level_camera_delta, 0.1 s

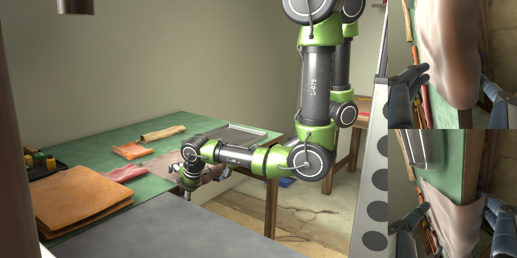R 62 544 1232, -66 56 49, 46 83 -33, 85, tips 0 -52 145, 12 51 146, -12 51 146. L -65 552 1094, -39 56 73, 27 83 -49, 86, tips 0 52 146, 12 -51 147, -12 -51 146. Base. Camera 534, 0 30 95, 100 1 0

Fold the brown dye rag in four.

R501499498500500500501t500500500i500501500m500501500 L501500499t500501500i500500500m500500500 B500500500
